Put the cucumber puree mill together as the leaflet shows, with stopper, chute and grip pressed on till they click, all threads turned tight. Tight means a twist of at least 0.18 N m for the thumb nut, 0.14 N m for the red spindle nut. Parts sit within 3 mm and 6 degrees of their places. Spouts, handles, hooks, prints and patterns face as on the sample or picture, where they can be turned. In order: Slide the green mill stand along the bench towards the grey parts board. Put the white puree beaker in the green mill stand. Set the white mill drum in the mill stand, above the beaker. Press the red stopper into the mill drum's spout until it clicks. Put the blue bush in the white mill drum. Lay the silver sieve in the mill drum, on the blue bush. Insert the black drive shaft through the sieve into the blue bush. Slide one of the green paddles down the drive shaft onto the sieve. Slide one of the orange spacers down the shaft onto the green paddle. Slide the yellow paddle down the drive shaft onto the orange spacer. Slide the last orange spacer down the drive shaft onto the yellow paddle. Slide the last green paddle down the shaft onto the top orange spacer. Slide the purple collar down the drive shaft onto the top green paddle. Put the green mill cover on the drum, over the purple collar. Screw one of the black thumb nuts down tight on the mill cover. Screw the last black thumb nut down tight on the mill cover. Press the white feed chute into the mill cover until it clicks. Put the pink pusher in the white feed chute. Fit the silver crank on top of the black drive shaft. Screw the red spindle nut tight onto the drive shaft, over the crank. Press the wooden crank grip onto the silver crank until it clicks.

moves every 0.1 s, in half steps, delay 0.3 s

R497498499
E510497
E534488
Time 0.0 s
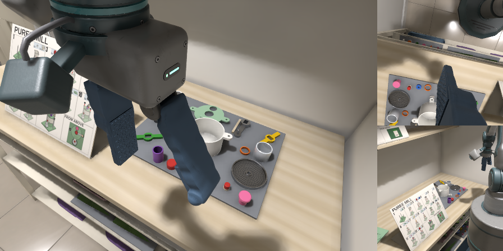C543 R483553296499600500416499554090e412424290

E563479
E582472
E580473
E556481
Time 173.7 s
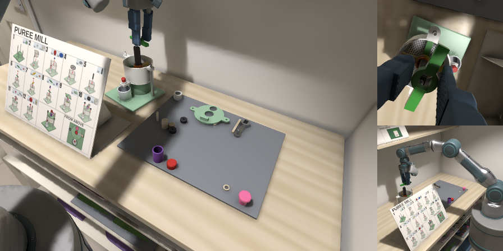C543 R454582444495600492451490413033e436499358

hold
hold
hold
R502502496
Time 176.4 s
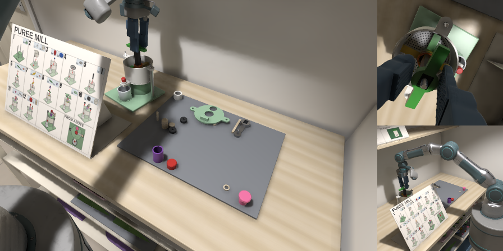C543 R453591445495600492455490411033e437502360

R501542497502498499500
R501528497
R501518497502500499510
R500508496502500499504
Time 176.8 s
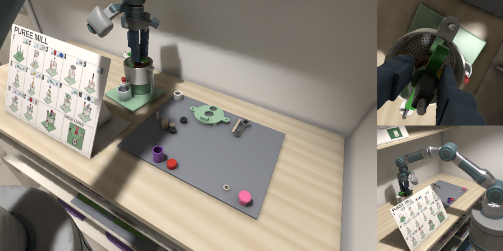C543 R453601445497600493456492411033e437504362

hold
hold
hold
hold
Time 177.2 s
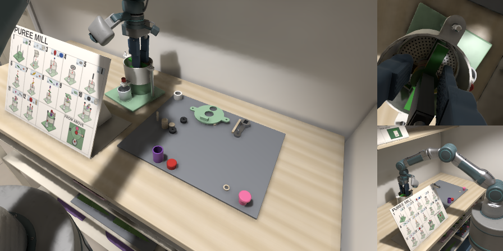C543 R453605445497600494456493410037e437505362

R502486495
R502472495
R500446496
R500424496
R499410494
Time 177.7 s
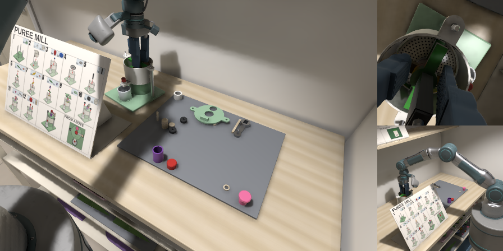C543 R454603445497600494456493410037e436503361

R502412487500500500503
R508434470500502500500
R516464446500506500500
R524490420500508500500
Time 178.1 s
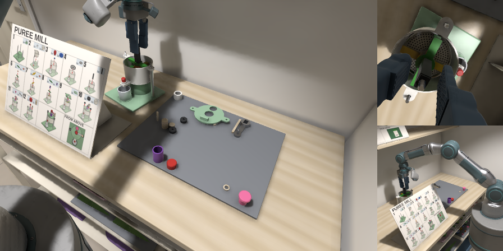C543 R453586444497600494456493410037e436498357

R528504401502508499500
R530510391502510499500
R528512389502510499500
R530512391502510499500
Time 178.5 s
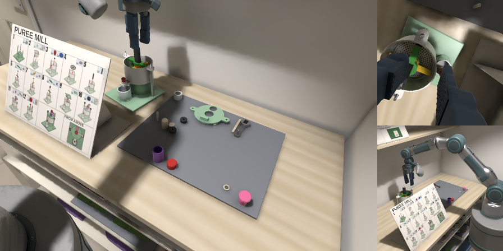C543 R458583429497600495452494413040e436485345

R532512391501510497500
R530512391499510498500
R529512390500510500500
R530512390502510499500
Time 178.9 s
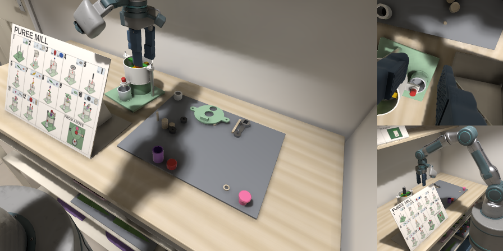C543 R465586406498600497445497416040e437474329

R531512390500510497500
R531518391500510497500
R530526395500510497500
R526540405499510498500
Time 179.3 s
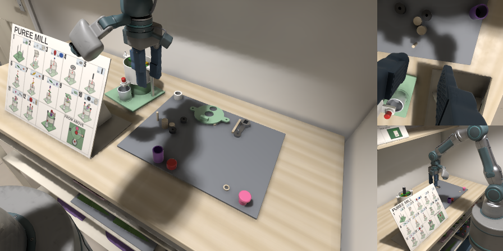C543 R471589383499600499439499421040e437467315

R522556417499508498500
R518570438499506498500
R511576455499504498500
R504580472
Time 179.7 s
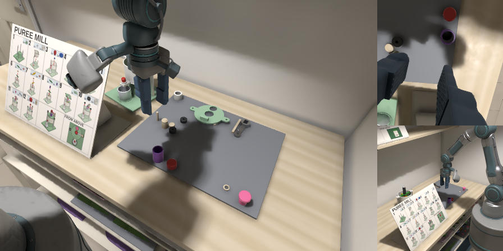C543 R477598363500600500434500425040e439465308

R502578485500502500500
R500560492
R499538496
R497516497
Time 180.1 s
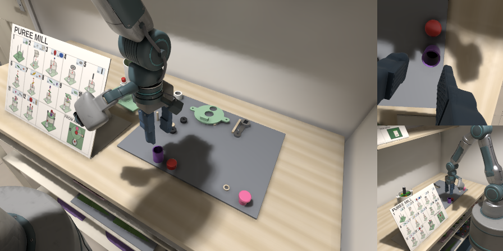C543 R479615356500600500432500426040e447470315

hold
hold
hold
hold
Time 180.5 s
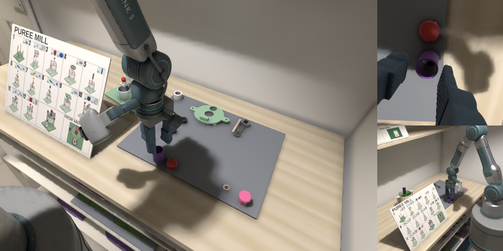C543 R479620356500600500432500427040e450472319

R499498501
R497498503
hold
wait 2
R499512499
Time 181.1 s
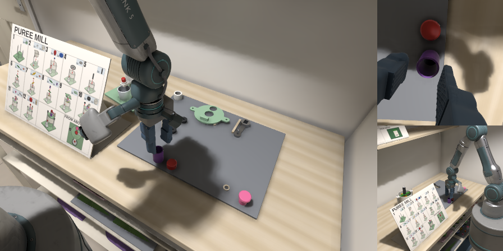C543 R479620357500600500432500427040e450472319

R499526499
R500534497
R500534497
R499530499
R500524500
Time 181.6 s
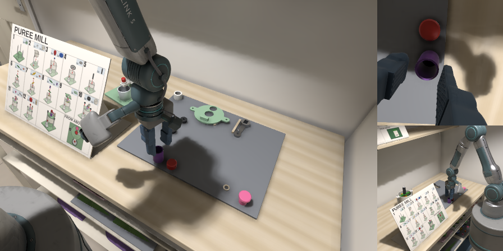C543 R479624357500600500432500427040e452475323

hold
R499502499
hold
R499498499501498499487
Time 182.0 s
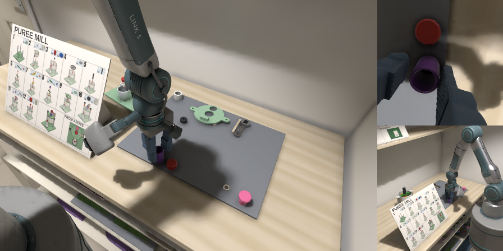C543 R479630357500600500432500427040e455478326

hold
R499498499500500500500
hold
hold
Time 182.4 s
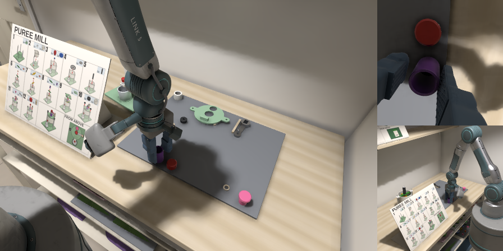C543 R479631357500600500433500426040e455478326

hold
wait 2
R499486499
R499474499
R499458499
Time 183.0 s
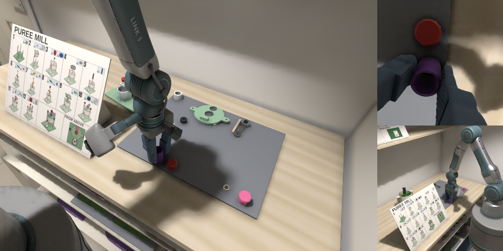C543 R479631357500600500432500426031e455478326

R497444500
R497422506
R494406514
R490400528
